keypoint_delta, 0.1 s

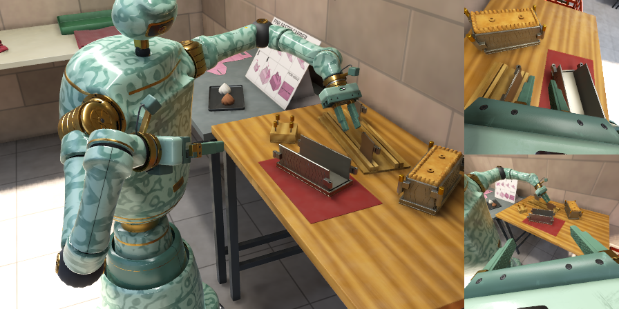R -92 466 848, 58 35 74, 82 -22 -53, 110. L 324 658 1290, 26 70 -66, -93 0 -36, 29. Base. Camera 799, -2 50 87, 100 4 0

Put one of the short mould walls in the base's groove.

R500500500 L544510517485494495488493485 B500500500
